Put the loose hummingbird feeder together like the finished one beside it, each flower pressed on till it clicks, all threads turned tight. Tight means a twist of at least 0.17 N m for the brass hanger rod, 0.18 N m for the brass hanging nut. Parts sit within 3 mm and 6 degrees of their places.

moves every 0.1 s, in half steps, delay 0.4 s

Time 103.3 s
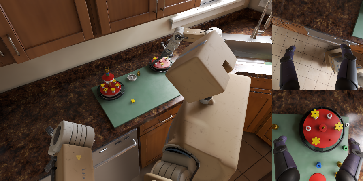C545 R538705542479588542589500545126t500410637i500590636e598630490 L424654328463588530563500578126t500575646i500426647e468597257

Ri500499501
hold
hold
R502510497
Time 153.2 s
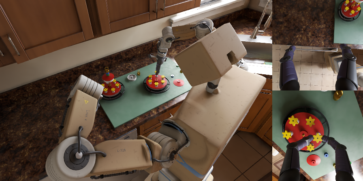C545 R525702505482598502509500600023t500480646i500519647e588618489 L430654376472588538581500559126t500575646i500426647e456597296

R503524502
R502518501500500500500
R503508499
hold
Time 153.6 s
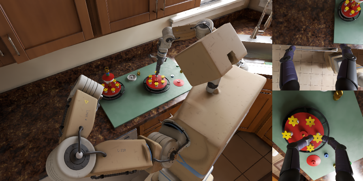C545 R525704505482598502510500600023t500480646i500519647e587619489 L430654376472588538581500559126t500575646i500426647e456597296

R504498498
hold
Rt500504499i500494498
Rt500501499i500498499
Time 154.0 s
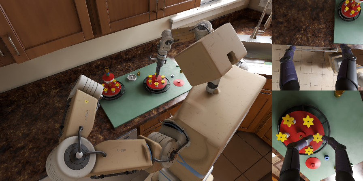C545 R525708506483599502510500599023t500480646i500519647e587621490 L430654376472588538581500559126t500575646i500426647e456597296

Rt500499500i500501500
Rt500497500i500503500
Rt500495500i500505500
Rt500494500i500506500
Rt500497500i500504500
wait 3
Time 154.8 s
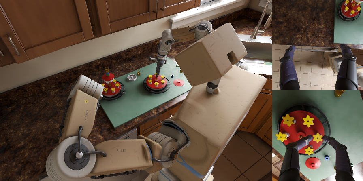C545 R525708506483599502510500599029t500477646i500522647e587621490 L430654376472588538581500559126t500575646i500426647e456597296

hold
R503498499
R504498500i500499500
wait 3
R504478498
R504462498
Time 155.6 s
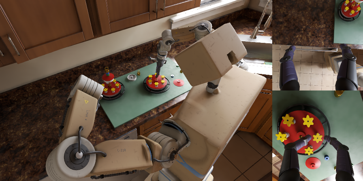C545 R525708506483599502510500599036t500474646i500526647e587621490 L430654376472588538581500559126t500575646i500426647e456597296

R503466499
R503486499
hold
hold
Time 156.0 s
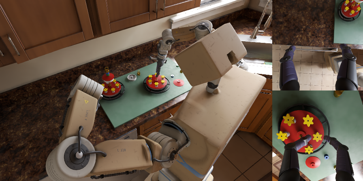C545 R525704506483598502510500599035t500474646i500525647e588619489 L430654376472588538581500559126t500575646i500426647e456597296

R503498499500520500500t500513500i500488500
R505500499500540500500
R505500499500556500500t500513500i500487500
R507500500500564500500t500505498i500493498
R507500500500572500500t500513494i500480491e486502496
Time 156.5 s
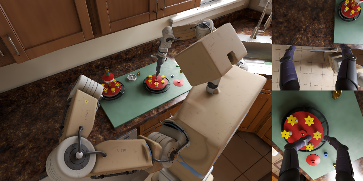C545 R525703506483599502511500599034t500474646i500525647e588618489 L430654376472588538581500559126t500575646i500426647e456597296

R507500500502574501500t500505498i500493497
R505500499502572501500t500510496i500486494
R507500500500564500500t500509496i500487494
R504500500500556500500t500497501i500503502e474496489
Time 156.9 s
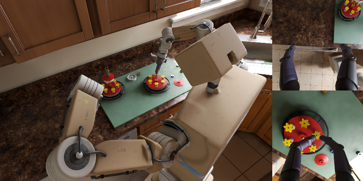C545 R526703506485599508549500587007t500488646i500512646e587619489 L430654376472588538581500559126t500575646i500426647e456597296

R504498500500542500500t500495502i500506503
R504496500500524500500i500506503
R504498498500508500500
hold
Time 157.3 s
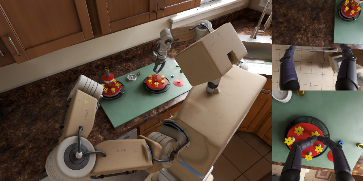C545 R527704506491599514584500554000t500493644i500505643e584619488 L430654376472588538581500559126t500575646i500426647e456597296

Rt500500501
hold
R504500500t500501500
R504506500
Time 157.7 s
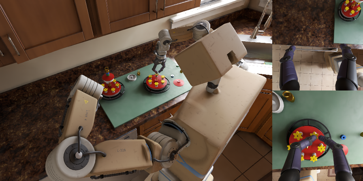C545 R527704506493599516591500541006t500488646i500511646e583619488 L430654376472588538581500559126t500575646i500426647e456597296

R504512500
R504516500
R504516500t500499501
R506514501t500497502
hold
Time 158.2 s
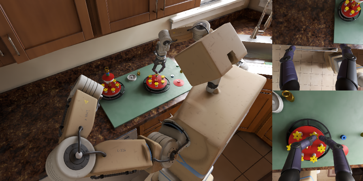C545 R527705506493598516591500541004t500490645i500511647e583619488 L430654375472588538581500559126t500575646i500426647e456597296

Rt500495503
R508510502
R508500502t500494503
R503488499t500494504
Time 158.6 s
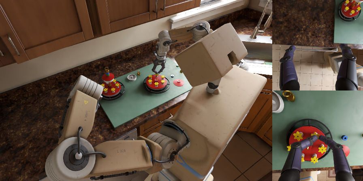C545 R527705506492598516591501541002t500492644i500511647e583620488 L430654375472588538581500559126t500575646i500426647e456597296

R479488488t500495503
R452490475t500498501
R444496470t500502499
R452500475t500503498
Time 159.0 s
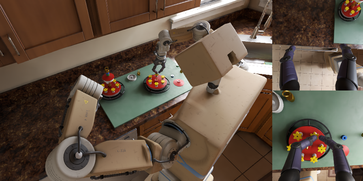C545 R527704507493599515591500541006t500488647i500511647e583619488 L430654376472588538581500559126t500575646i500426647e456597296

R471500486
hold
hold
hold
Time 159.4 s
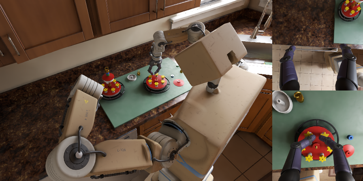C545 R518704503493599516591500541007t500487647i500511647e575619484 L430654376472588538581500559126t500575646i500426647e456597296

hold
hold
R504500498
R502502497
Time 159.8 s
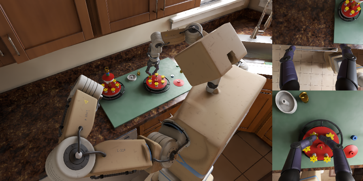C545 R516704501493599516591500541006t500489646i500511647e571620482 L430654376472588538581500559126t500575646i500426647e456597296

R504506498
R503508499
R505512499
R504514500
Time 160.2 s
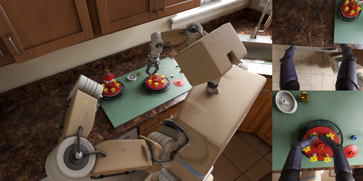C545 R515704501493599516591500541005t500489646i500511647e571620482 L430654376472588538581500559126t500575646i500426647e456597296

hold
Rt500497502
R509500501t500496503
R507488495t500495503
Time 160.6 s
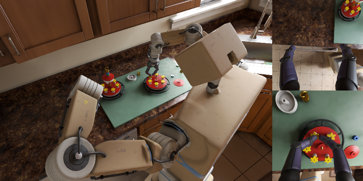C545 R515705501492598516591501541003t500491644i500511647e571621482 L430654375472588538581500559126t500575646i500426647e456597296

R503486471e493478489
R498488443t500498501e490472485
R497494433t500501499
R498500443t500502499
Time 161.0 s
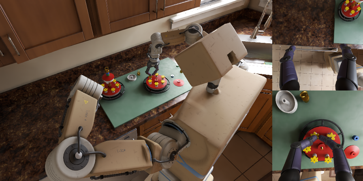C545 R515704501493599516591500541005t500489646i500511647e571620482 L430654376472588538581500559126t500575646i500426647e456597296

R500502468500500500500
R503500488
hold
hold
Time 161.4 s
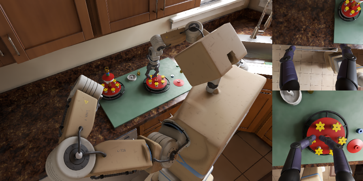C545 R514703490493598516591500541006t500488646i500511647e570616480 L430654375472588538581500559126t500575646i500426647e456597296

R503500499
R503502499
R503506499
R502508501
R504512500
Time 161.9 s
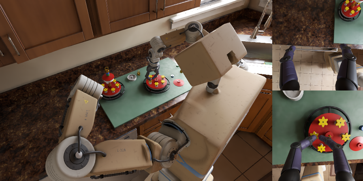C545 R514704488493598516591500541006t500489646i500511647e570616480 L430654376472588538581500559126t500575646i500426647e456597296

R506516501
Rt500498501
R508510502t500497502
R508500502t500496502
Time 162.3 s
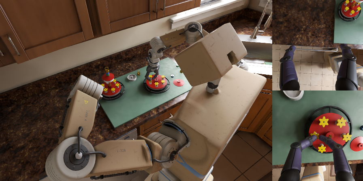C545 R514705488493598516591500541004t500490645i500511647e569617480 L430654375472588538581500559126t500575646i500426647e456597296

R512488500
R528486484t500497502e513478501
R547488467t500499501e527476509
R555494460t500501500e532480512
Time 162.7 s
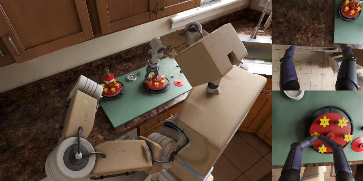C545 R514705488492598516591501541003t500491645i500511647e569617480 L430654375472588538581500559126t500575646i500426647e456597296

R550500466
R530502480
hold
R503498499
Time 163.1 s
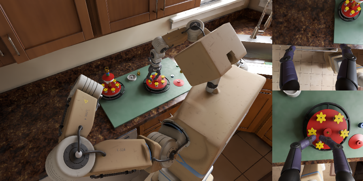C545 R518703485493598516591500541007t500487647i500511647e573614481 L430654376472588538581500559126t500575646i500426647e456597296

hold
R504498498
R505500499
R505504499
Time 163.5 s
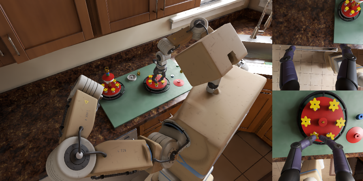C545 R525704481493598516591500541006t500488647i500511647e577613483 L430654376472588538581500559126t500575646i500426647e456597296

R505508499
R504508498
R504512500
R504514500
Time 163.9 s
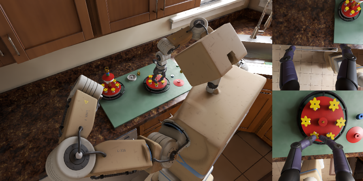C545 R525704480493598516591500541006t500488647i500511647e577613483 L430654376472588538581500559126t500575646i500426647e456597296

hold
R508510502
R508500502t500496502
R512488503
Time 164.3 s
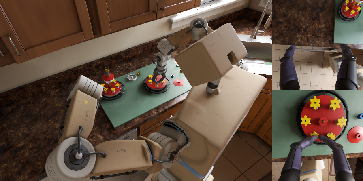C545 R524705480492598516591501541004t500491645i500511647e576614483 L430654375472588538581500559126t500575646i500426647e456597296

R532486512t500496502
R554488522t500498501
R562496524t500501500
R555500520
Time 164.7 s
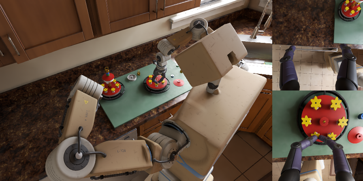C545 R525705480492598516591501541003t500491645i500511647e577614483 L430654376472588538581500559126t500575646i500426647e456597296

R534500513
Rt500501499
hold
hold
